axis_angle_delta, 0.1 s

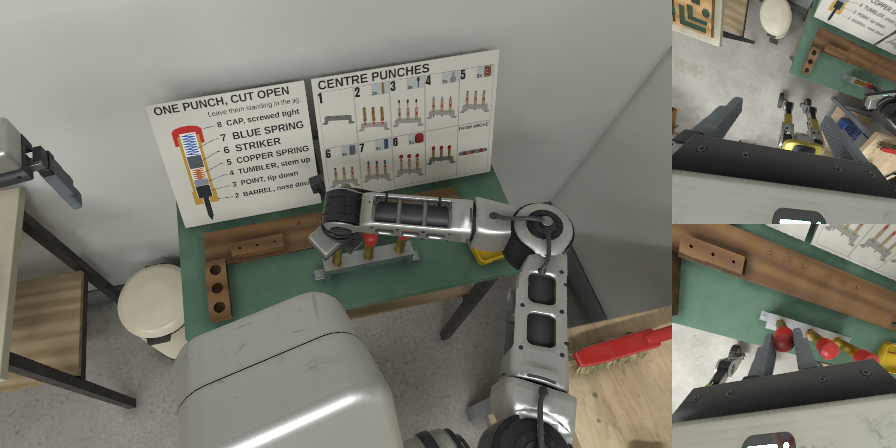R 491 -138 163, 21 -2 -98, 41 -90 11, 26. L 472 254 540, 0 0 -100, 0 -100 0, 110. Base. Camera 102 -10 1024, 44 -14 -89, -31 -95 0

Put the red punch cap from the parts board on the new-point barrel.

right position: 0.2 0.0 -0.1; rotation: 0.10 0.99 0.00 6.9; gripper: 0.0
left position: 0.0 0.0 0.0
base: 0.0 0.0 0.0
